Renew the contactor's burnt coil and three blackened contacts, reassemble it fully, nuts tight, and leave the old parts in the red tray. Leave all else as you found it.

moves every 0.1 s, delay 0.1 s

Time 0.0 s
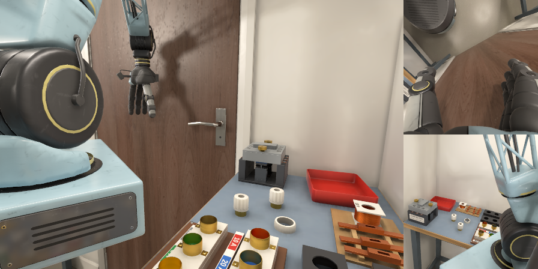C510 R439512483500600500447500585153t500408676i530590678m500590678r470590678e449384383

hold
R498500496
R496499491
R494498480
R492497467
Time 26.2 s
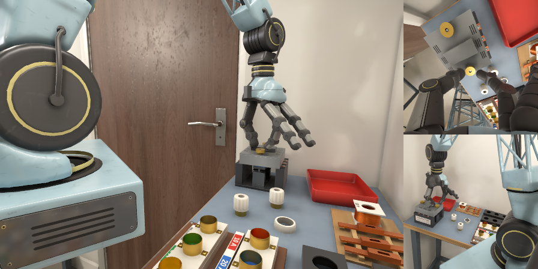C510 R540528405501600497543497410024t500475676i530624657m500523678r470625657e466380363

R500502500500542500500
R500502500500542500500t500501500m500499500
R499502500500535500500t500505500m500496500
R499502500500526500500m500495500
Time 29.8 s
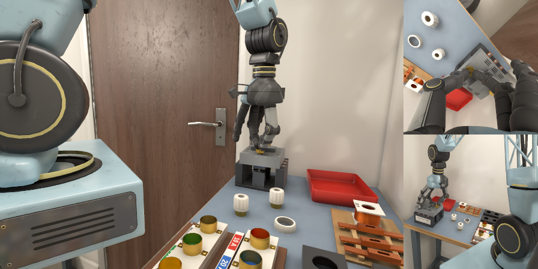C510 R540529406499600503458497591004t500486673i530595676m500513676r470596676e476379350

R501502500500457500500
R501502500500457500500
R501502500500456500500
R501502500500456500500
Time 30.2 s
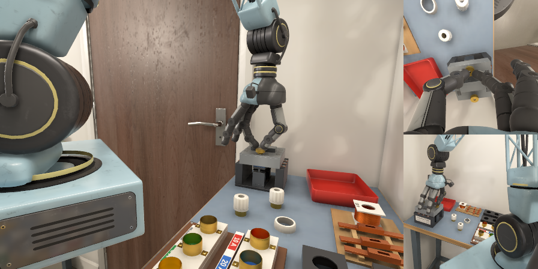C510 R539529406497600501412497548004t500486673i530595676m500513677r470596676e478380348

R501502500500457500500
R501502500500457500500
R501502500500457500500
R501502500500457500500
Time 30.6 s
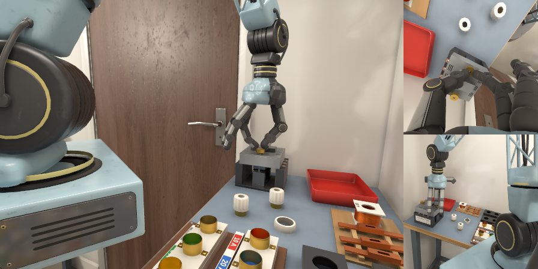C510 R539529405497600499402497479004t500486673i530595676m500513677r470596676e481381345

R502502500500457500500r500499500
R501502500500463500500t500503499i500505498m500491496r500505498
R501503501500473500500t500496501i500517491m500500499r500516491
R501502501500484500500t500491502i500521487m500508501r500526484
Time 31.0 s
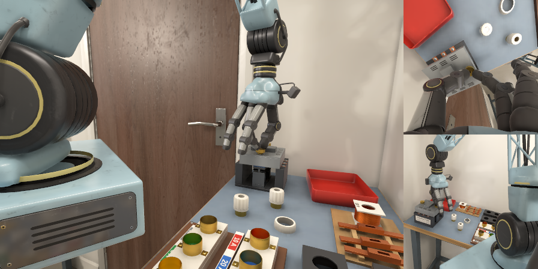C510 R540529405498600498423497437005t500486673i530605671m500514676r470605671e483381343

Rt500489503m500509502r500523484
Rt500487503i500514489m500509502r500515488
Rt500489503i500511492m500504501
Rt500494501r500505496
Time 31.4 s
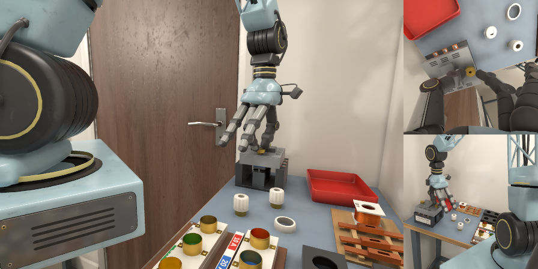C510 R540529405498600498425497434025t500475676i530621660m500522678r470620661e484381343

Rt500499500r500503497
Rt500501500r500505496
R500500500500507500500r500502498
R500500500500517500500
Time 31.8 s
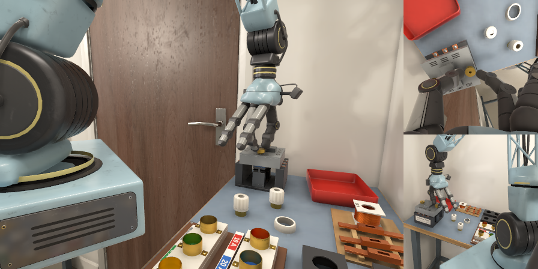C510 R540529405498600498420497440025t500474676i530624657m500522678r470625657e484381343

R500499500501529500500
R500498500501539500500
R500498500500544500500
R500498501500544500500
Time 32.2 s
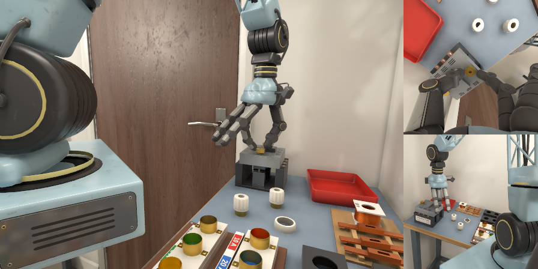C510 R540528405497600500401497486025t500475676i530624657m500522678r470625657e481381345

R500498501500544500500
R500498500500544500500
R500499500500544500500
R500499500500545500500
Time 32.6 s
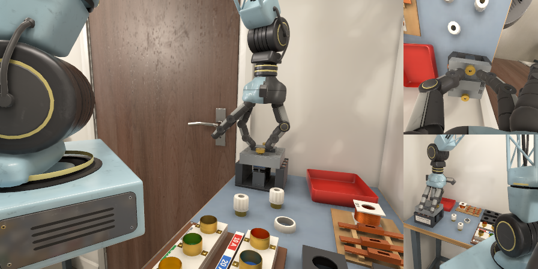C510 R540528406498600502418497557025t500475676i530624657m500522678r470625657e478380347

R499499500500545500500
R499499500500544500500
R500500500500543500500
R501500500500543500500
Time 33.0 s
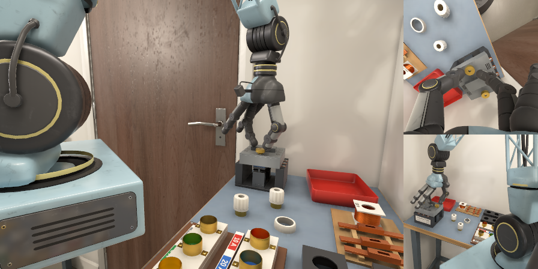C510 R540528406499600503470497595025t500475676i530624657m500522678r470625657e475379350

R500500500500543500500
R500500500500542500500
R500500500500542500500
R501500500500542499500
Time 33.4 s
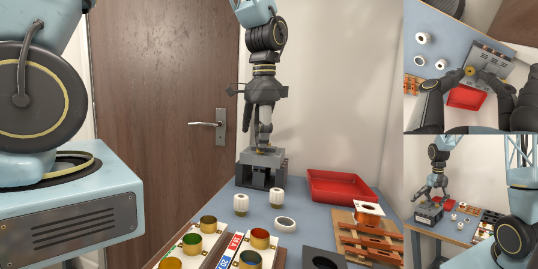C510 R540528406501600503532497595025t500475676i530624657m500522678r470625657e473379352

R500500500500542499500
R500500500500542500500
R500500500500542500500
R500500500500542500500
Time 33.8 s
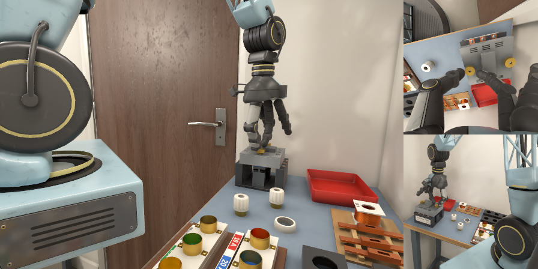C510 R540528406502600501577497564025t500475676i530624657m500522678r470625657e471379354

R500500500500543500500
R500500499500543500500
R500500499500542499500
R500500500500542499500
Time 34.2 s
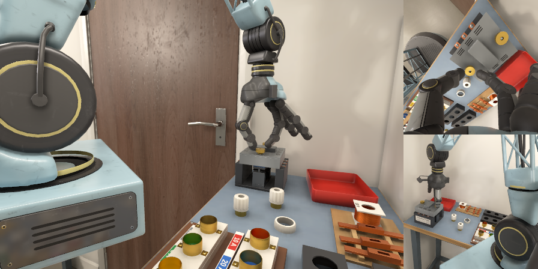C510 R540528405503600500600497497025t500475676i530624657m500522678r470625657e469379357

R500500500500542500500
R500500500500542500500
R500500500500543500500
R499501500500543500500
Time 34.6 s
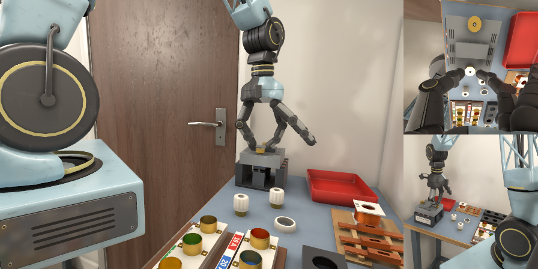C510 R540528405502600498583497445025t500475676i530624657m500522678r470625657e468379360

R500502499500544500500
R500502499500544500500
R500501500500544500500
R499502501500544500500
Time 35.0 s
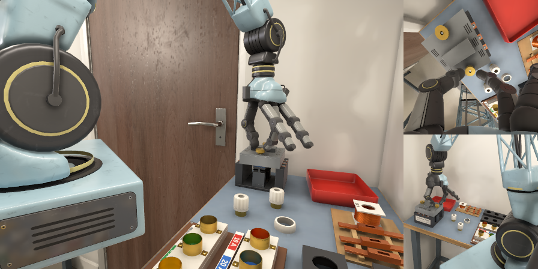C510 R540528405501600497532497405025t500475676i530624657m500522678r470625657e467380363

R499502500500543500500t500502500m500498500
R500502499500536500500t500505500m500495500
R500502499500525500500t500505500
R500501500500513500500t500505500m500495500
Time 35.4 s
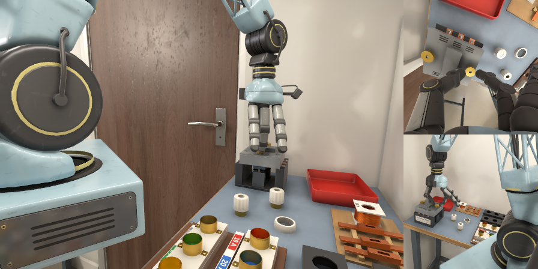C510 R540529405499600498477497403018t500478676i530624657m500519678r470625657e466380366

Rt500502499m500497499
Rt500505498i500497503m500492497r500496503
Ri500493506r500493506
R500500500499498500500t500506498m500492497r500493506
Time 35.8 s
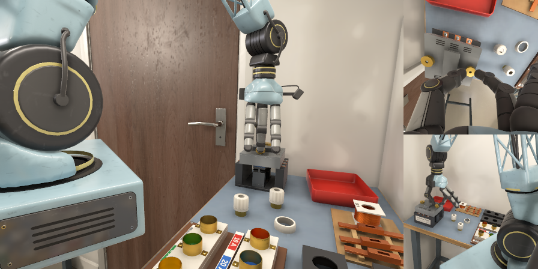C510 R540529405499600497476497403016t500479676i530620661m500517678r470620661e466380366

R500500500500491500500i500496503r500494505
R500501500500481500500i500496503m500494498r500494504
R500501500500469500500i500496503
R501501500500460500500
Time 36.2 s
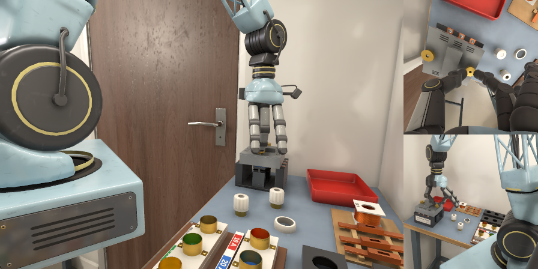C510 R540529405500600497510497401012t500481675i530615665m500516677r470613666e467380365

R501501500500455500500i500496502r500499501
R500502500500454500500
R500502500500455500500
R500502500500455500500t500504499i500498501m500494499r500497502
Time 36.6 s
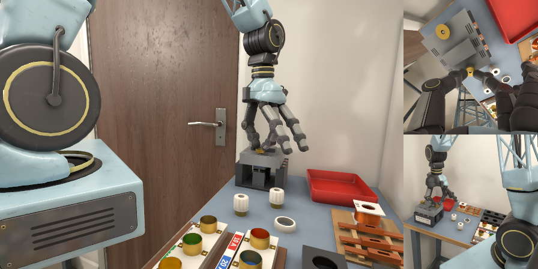C510 R540529405502600497569497428010t500481675i530612666m500515676r470613666e468380362

R500502500500455500500t500505499i500497503m500493498r500496503
R500502501500456500500t500506498i500496503m500492497r500494504
R500502501500457500500t500506498i500495504m500490497r500494504
R500502501500457501500t500507498i500494503m500489496
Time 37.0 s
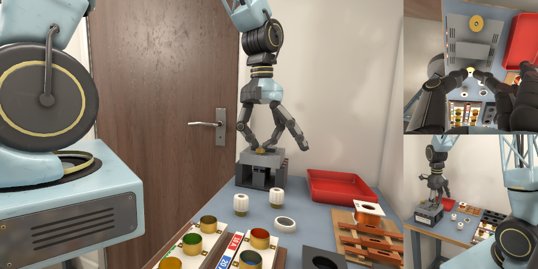C510 R540529405503600499597496476008t500483675i530608669m500514677r470608670e469379358

R500502500500457501500t500507498i500494503m500488496r500495502
R500503501500457500500t500506498i500495503m500487495r500496502
R500503501500457500500t500506498i500494503m500486494r500495503
R500503501500456500500t500505498i500494503r500494503
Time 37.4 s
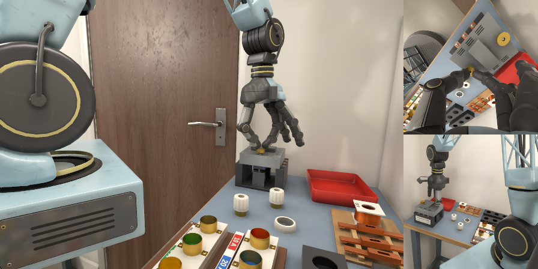C510 R540528405503600501589497545004t500486674i530600674m500513677r470602673e471379356

R500503500500456500500
R500503500501457500500i500496502r500496502
R500503500500457501500r500497501
R500503500500457500500
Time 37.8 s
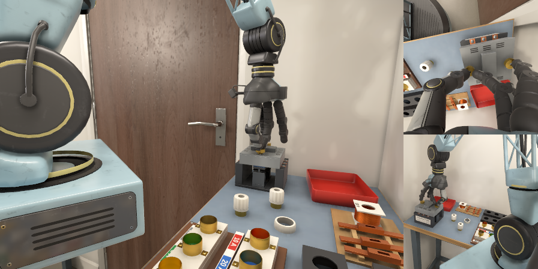C510 R540528406502600502551497586004t500486674i530596676m500513677r470597675e473379353

R500503500500457500500
R500503500500457500500
R500503500500456500500
R500503500500456500500
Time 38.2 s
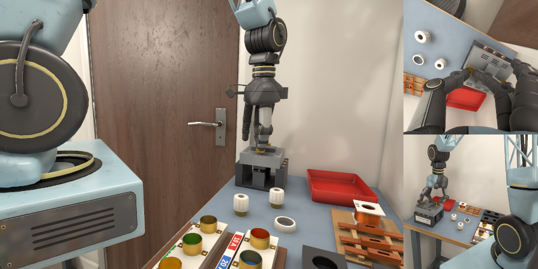C510 R540528406500600503490497600004t500486674i530595676m500513677r470595676e475379350

R500503500500457501500
R500503500500456501500
R500503500500455500500
R500503500500454500500
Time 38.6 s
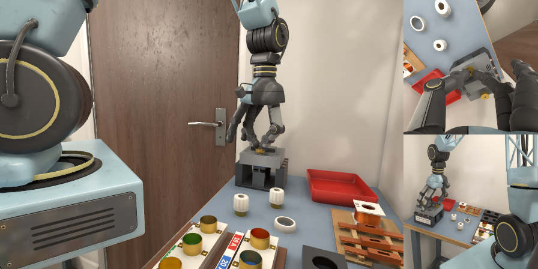C510 R540528406498600502432498574004t500486674i530595676m500513677r470595676e478380348

R501503499500454500500
R501503499500455501500
R501503500500455501500
R501503500500455500500
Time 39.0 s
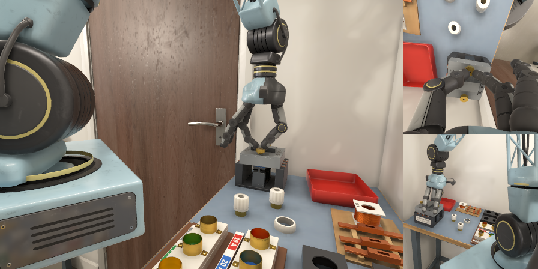C510 R539528405497600500401497516004t500486673i530595676m500513677r470595676e481380345

R501503500500455500500
R501503500500454500500
R501503500500457501500t500505498r500501500
R501503500500466501500t500500499i500510495m500494497r500510495
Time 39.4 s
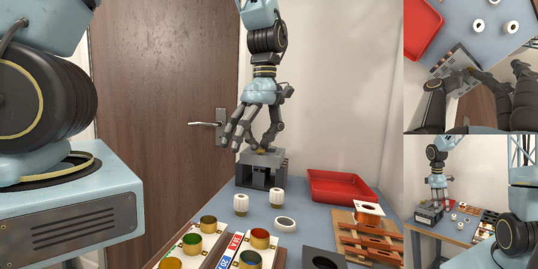C510 R539528405497600498415497447004t500486673i530595676m500513677r470596676e484381343

R501503500500476500500t500493502i500520489m500503500r500520489e511504490
R501503500500487500500t500489502i500519489m500509501
Rt500488503i500516489m500510502r500519487
Rt500487504i500511491m500509502r500513490
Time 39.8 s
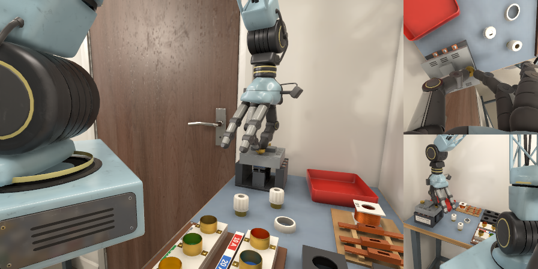C510 R540529405498600498425497434018t500480674i530617663m500521678r470619662e486382340

Rt500487504i500509492m500503501
Rt500491502
Rt500498501
R500500501500503500500
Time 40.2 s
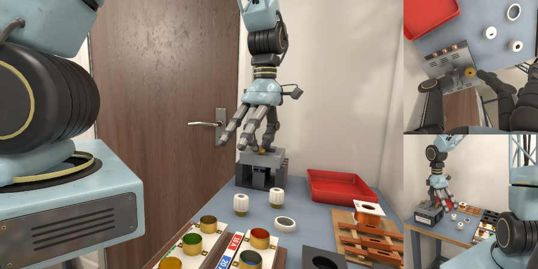C510 R540529405497600498425497434027t500473676i530624657m500523678r470624658e487382340

R500500501501511500500
R500499501501521499500t500499500
R500498500500533499500t500499500
R500498500500541500500t500501500
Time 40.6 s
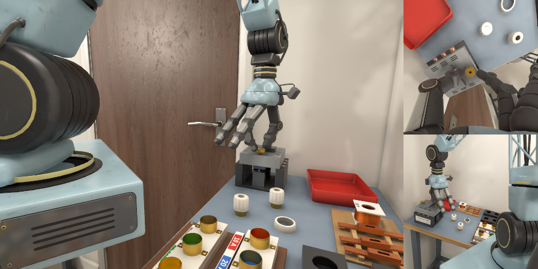C510 R540529405498600499408498460027t500473676i530624657m500523678r470624657e484381341

R500498500500543500500t500502500
R500498500500544500500
R500498501500544500500
R500498500500544500500
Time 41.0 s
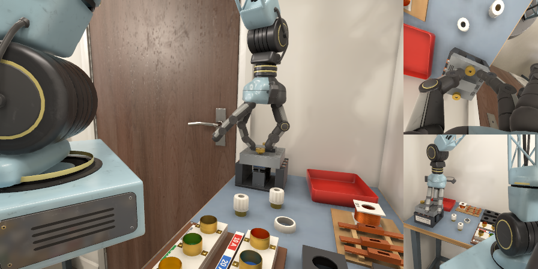C510 R540528406498600501405497532025t500475676i530624657m500523678r470624657e481380344

R500499500500544500500
R500499500500544500500
R500499500500543500500
R500500500500543500500
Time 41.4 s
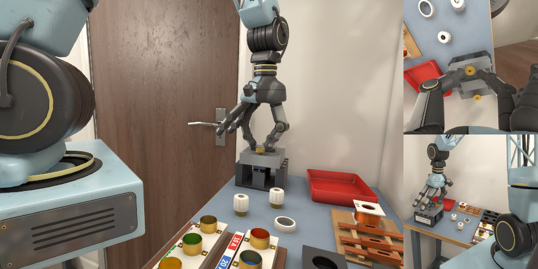C510 R540527406498600502438497578025t500475676i530624657m500523678r470624657e478380347

R500500500500544500500
R500500500500544500500
R500500500500543499500
R500500500500542499500
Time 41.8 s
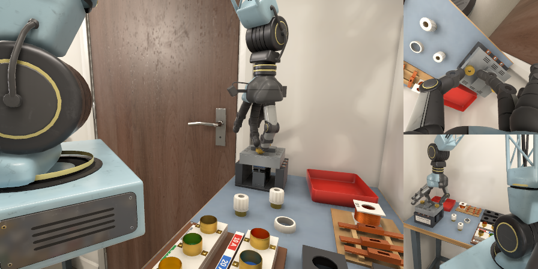C510 R540527406500600502498498600025t500475676i530624657m500523678r470624657e475379349

R500500500500541500500
R501499500501541500500
R501499500501542500500
R500500500500542500500
